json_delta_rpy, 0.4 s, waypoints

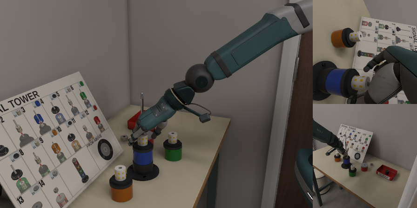R 611 49 113, 37 -40 -84, 74 67 0, 41, tips 16 8 125, 15 86 126, 7 44 67. Camera 483 840 506, 11 -93 -34, -99 -11 0

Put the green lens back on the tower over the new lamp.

{"arm": {"position": {"x": -2.0, "y": 1.3, "z": 4.0}, "rotation": {"roll": 0.0, "pitch": 0.0, "yaw": 0.2}, "grip": 0.51, "thumb": {"thumb_x": 0.2, "thumb_y": -5.9, "thumb_z": -0.3}, "index": {"index_x": 0.2, "index_y": 4.8, "index_z": -0.3}, "middle": {"middle_x": 0.0, "middle_y": 0.1, "middle_z": 5.9}}}
